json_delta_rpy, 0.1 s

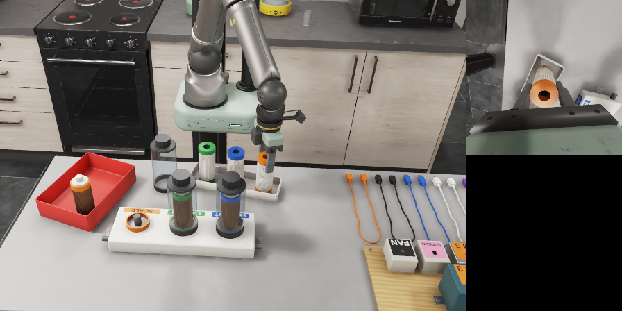R 445 216 107, 0 0 -100, 94 34 0, 48. Base. Camera 1514 161 911, -81 -3 -59, -5 100 2

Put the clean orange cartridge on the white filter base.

{"arm": {"position": {"x": -0.1, "y": 0.1, "z": 2.5}, "rotation": {"roll": 0.0, "pitch": 0.0, "yaw": -0.5}, "grip": 0.39}}
